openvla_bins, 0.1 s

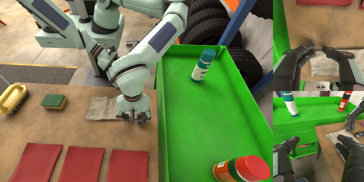R -33 -73 657, 77 58 25, -38 74 -55, 120, tips 0 -73 177, 15 70 178, -15 70 178. L -10 118 560, 2 60 80, -100 4 -1, 22, tips 0 23 177, 15 -22 178, -15 -21 179. Camera 1345, -2 -60 -80

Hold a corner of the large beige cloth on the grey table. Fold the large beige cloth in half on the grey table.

128 128 128 128 128 128 200 128 128 128 128 128 128 128 128 128 129 126 129 128 125 124 37 128 128 128 128 128 128 128 128 128
